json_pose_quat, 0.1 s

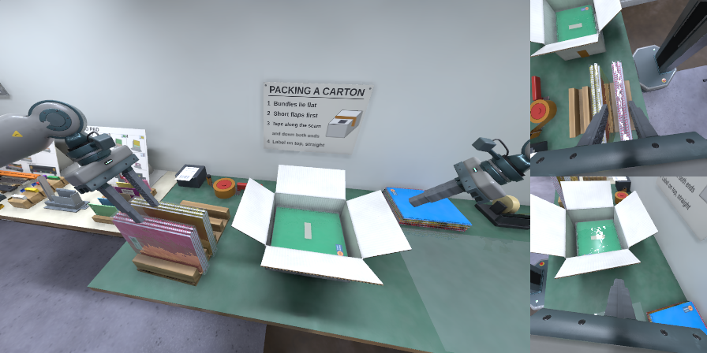R 614 -371 242, 20 54 -82, 94 -34 0, 0. L 435 389 264, -2 -35 -94, -100 6 -1, 48. Base. Camera 140 14 637, 79 13 -59, 16 -99 0
{"right": {"position": [0.614, -0.371, 0.242], "rotation": [0.172, -0.782, -0.546, -0.246], "gripper": 0.000}, "left": {"position": [0.435, 0.389, 0.264], "rotation": [0.127, 0.675, -0.717, 0.123], "gripper": 0.048}, "base": [0.000, 0.000, 0.000]}

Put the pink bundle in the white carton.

{"left": {"position": [0.432, 0.402, 0.260], "rotation": [0.126, 0.675, -0.717, 0.119]}}
